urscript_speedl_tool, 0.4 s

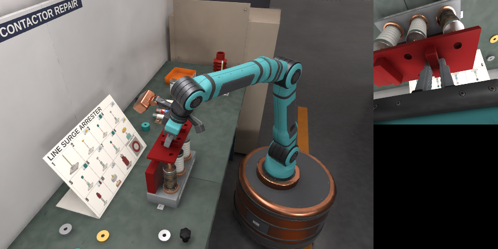R -72 644 759, -32 94 8, -28 -1 -96, 16. Camera 878, -1 60 80, 100 1 0

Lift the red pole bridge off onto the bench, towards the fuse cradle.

speedl(in_tool([0.107, -0.181, -0.054, 0.01, 0.00, 0.00]), a=5)
rq_move(254)
